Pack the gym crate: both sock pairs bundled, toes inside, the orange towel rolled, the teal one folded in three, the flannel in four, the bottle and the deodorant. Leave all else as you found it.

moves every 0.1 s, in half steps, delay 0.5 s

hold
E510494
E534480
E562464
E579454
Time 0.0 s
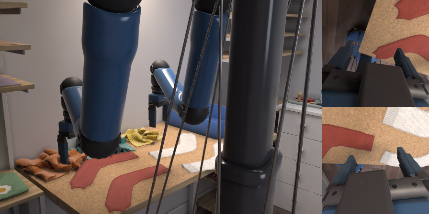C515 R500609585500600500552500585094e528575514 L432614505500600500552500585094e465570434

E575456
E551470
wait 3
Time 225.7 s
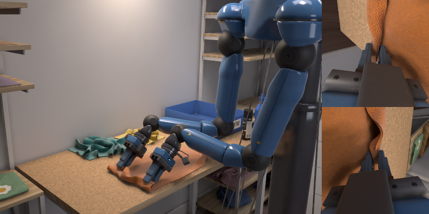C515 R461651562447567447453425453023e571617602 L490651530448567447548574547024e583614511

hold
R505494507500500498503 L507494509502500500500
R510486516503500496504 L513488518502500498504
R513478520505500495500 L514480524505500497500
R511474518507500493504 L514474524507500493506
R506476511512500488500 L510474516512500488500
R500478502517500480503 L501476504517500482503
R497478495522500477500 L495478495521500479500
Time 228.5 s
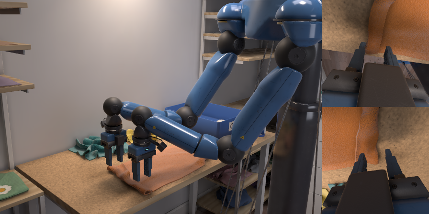C515 R456643558500600500429500429044e528602585 L485643527500600500570500571044e559607508

hold
R503506505503500496500 L496506497503500496500
R505514509507500493500 L493512495507500493495
R504522513512500490500 L489522494512500490500
R506530513512500488500 L489528494514500486494
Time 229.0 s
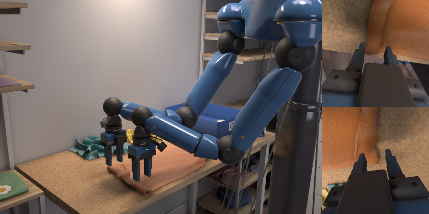C515 R455643558500600500429500429044e528602585 L485643527500600500570500571044e559607508

R505534509510500489500 L492532497512500490500
R501534504507500495500 L498534500507500495500
R502526502 L500528500
R502518500 L502518500
R502510500 L502510500500500500500
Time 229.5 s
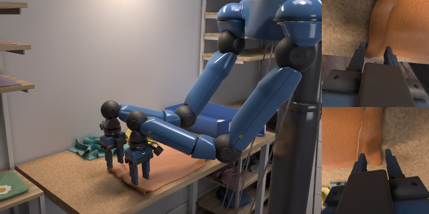C515 R456647560506600506430509429044e527601584 L483647526507600506570491571044e557605507

hold
hold
R500500500
R500500500500500498493 L500500500500500500494
R498500498503500496500 L500500500502500498500
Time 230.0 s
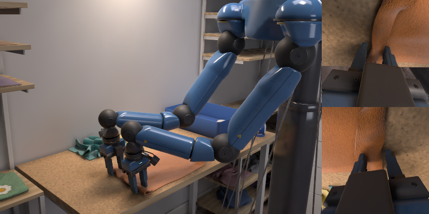C515 R457654561510599510430514430044e526600584 L483654526511599511570485570038e555604506

R496500497503502496487 L502500502503500496489
R496500497505500497500 L502500502505500495500
R496500497505500495492 L502500502505500495494
R498500498505500495500 L504500503505500495500
R498500498507500495496 L504500503507500495496
R498500498507500493500 L504500503507500493500
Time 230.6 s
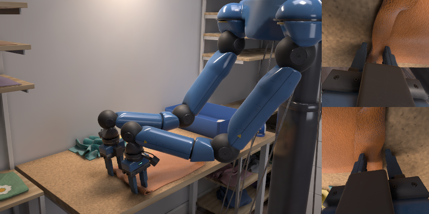C515 R457654561511599511430515430040e525600583 L483654526511599512570484570038e554604505

R498500500505500493495 L502500502507500493496
R500500500505500495500 L502500502505500495500
R500500500507500495495 L502500502505500495496
R500502500507500493500 L502502502505500495500
R500502500507500493494 L502502502505500495494
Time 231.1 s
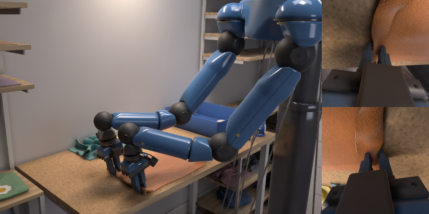C515 R456654560516598516431522431020e521596581 L483654527516597517569477569018e553603505

R500502500505500495494 L502502502505500495494
R498504498502500498500 L502502500
L500502500502500498500
R500504500500500500500
R500504500
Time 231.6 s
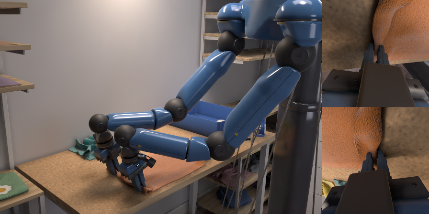C515 R456654560522595521433531433013e516592578 L484654527522595522567469568012e550602504

hold
hold
hold
hold
hold
